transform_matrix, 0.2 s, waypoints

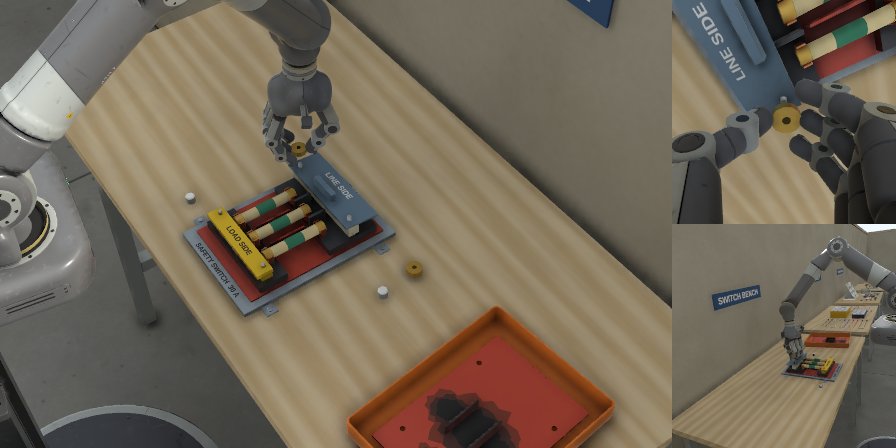R 585 171 984, -6 2 -100, -95 32 6, 24, tips 0 -22 175, 30 18 177, 0 25 179, -30 17 177. Base. Camera 136 -1093 2293, 25 61 -75, 91 -42 -4
matrix: -0.318 -0.946 -0.058 0.585 -0.948 0.318 0.020 0.171 0.000 0.061 -0.998 0.984; gripper: 0.024; thumb: 0.000 -0.022 0.175; index: 0.030 0.018 0.177; middle: 0.000 0.025 0.179; ring: -0.030 0.017 0.177
base: 0.000 0.000 0.000

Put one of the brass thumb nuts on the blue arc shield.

matrix: -0.317 -0.947 -0.055 0.585 -0.948 0.317 0.019 0.170 0.000 0.058 -0.998 0.969; gripper: 0.010; thumb: 0.000 -0.016 0.173; middle: 0.000 0.014 0.176
